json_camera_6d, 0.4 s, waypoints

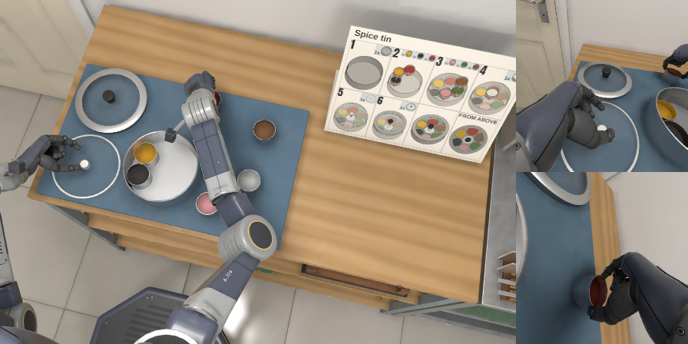R -129 -193 1286, 34 6 94, -57 -78 26, 34, tips 15 13 124, 15 80 125, 6 44 70, -10 40 62, -21 39 56. L -451 -38 1204, 69 16 71, 12 94 -32, 22, tips 15 -21 125, 15 -73 126, 6 -43 75, -9 -40 66, -21 -39 60. Base. Camera 1212, 0 -32 -95
{"right": {"position": [-0.129, -0.193, 1.286], "rotation": [-0.749, 0.621, 0.233, -0.567, -0.782, 0.261], "gripper": 0.034, "thumb": [0.015, 0.013, 0.124], "index": [0.015, 0.080, 0.125], "middle": [0.006, 0.044, 0.070], "ring": [-0.010, 0.040, 0.062], "little": [-0.021, 0.039, 0.056]}, "left": {"position": [-0.451, -0.038, 1.204], "rotation": [0.717, -0.304, -0.628, 0.116, 0.940, -0.321], "gripper": 0.022, "thumb": [0.015, -0.021, 0.125], "index": [0.015, -0.073, 0.126], "middle": [0.006, -0.043, 0.075], "ring": [-0.009, -0.040, 0.066], "little": [-0.021, -0.039, 0.060]}, "base": [0.000, 0.000, 0.000]}

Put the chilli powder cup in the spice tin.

{"right": {"position": [-0.133, -0.203, 1.232], "rotation": [-0.701, 0.681, 0.213, -0.637, -0.731, 0.244], "gripper": 0.019, "thumb": [0.016, 0.025, 0.123], "index": [0.016, 0.069, 0.124], "middle": [0.006, 0.044, 0.066], "ring": [-0.010, 0.040, 0.059], "little": [-0.021, 0.039, 0.054]}, "left": {"position": [-0.451, -0.038, 1.204], "rotation": [0.717, -0.304, -0.628, 0.117, 0.940, -0.321], "gripper": 0.021, "thumb": [0.015, -0.021, 0.125], "index": [0.015, -0.072, 0.125], "middle": [0.006, -0.043, 0.074], "ring": [-0.010, -0.041, 0.066], "little": [-0.021, -0.039, 0.060]}, "base": [0.000, 0.000, 0.000]}
